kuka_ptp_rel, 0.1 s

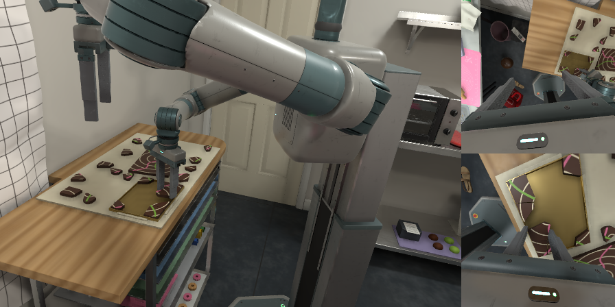R joints 50 40 -73 125 59 -98 37, 442 -172 40, 0 -1 -100, 65 -76 0, 56. L joints 109 28 -88 97 108 -98 71, 586 105 413, 0 0 -100, 0 -100 0, 128. Torso joints 803. Base. Camera 421 842 634, -17 -90 -40, -99 14 10

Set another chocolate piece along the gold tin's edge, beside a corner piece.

R: PTP_REL {A1 -0.23, A2 0.00, A3 -0.13, A4 -0.02, A5 -0.29, A6 0.15, A7 0.02}
R: GRIP(51.9)
